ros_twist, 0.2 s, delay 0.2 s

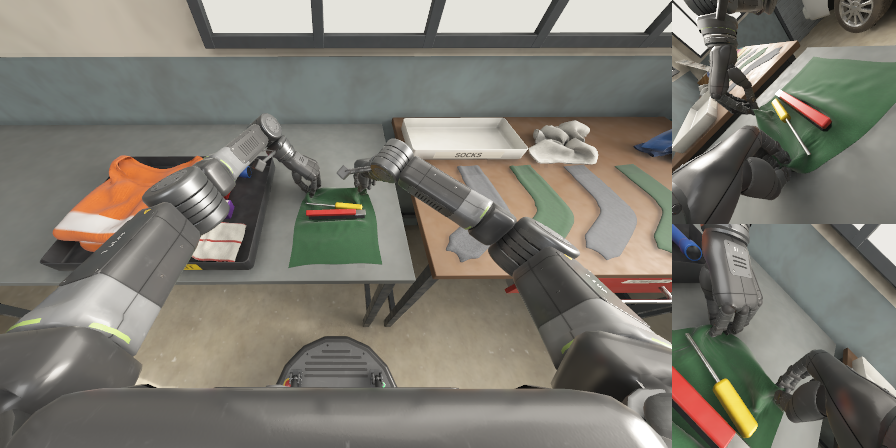R 583 -76 51, 4 1 -100, 97 25 4, 0, tips 18 46 122, 22 57 127, 8 53 126, -13 47 122, -27 49 110. L 599 91 18, 0 0 -100, 19 98 0, 0, tips 15 -47 121, 22 -57 127, 2 -50 125, -13 -47 122, -28 -49 109. Base. Head 0 52. Camera 94 0 559, 57 0 -82, 0 -100 0

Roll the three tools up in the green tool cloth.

right_twist: {linear: {x: -0.008, y: -0.004, z: 0.012}, angular: {x: 0.00, y: 0.00, z: 0.00}}
right_gripper: {position: 0.000}
right_thumb: {thumb_x: 0.000, thumb_y: 0.000, thumb_z: 0.000}
right_index: {index_x: 0.000, index_y: 0.000, index_z: 0.000}
right_middle: {middle_x: 0.000, middle_y: 0.000, middle_z: 0.000}
right_ring: {ring_x: 0.000, ring_y: 0.000, ring_z: 0.000}
right_little: {little_x: 0.000, little_y: 0.000, little_z: 0.000}
left_twist: {linear: {x: -0.016, y: 0.000, z: 0.053}, angular: {x: 0.01, y: 0.00, z: -0.17}}
left_gripper: {position: 0.000}
left_thumb: {thumb_x: -0.001, thumb_y: -0.006, thumb_z: -0.002}
left_index: {index_x: 0.000, index_y: 0.000, index_z: 0.000}
left_middle: {middle_x: 0.005, middle_y: 0.005, middle_z: 0.001}
left_ring: {ring_x: 0.000, ring_y: 0.000, ring_z: 0.000}
left_little: {little_x: 0.000, little_y: 0.000, little_z: 0.000}
cmd_vel: {linear: {x: 0.000, y: 0.000}, angular: {z: 0.00}}
head: {pan: 0.00, tilt: 0.00}
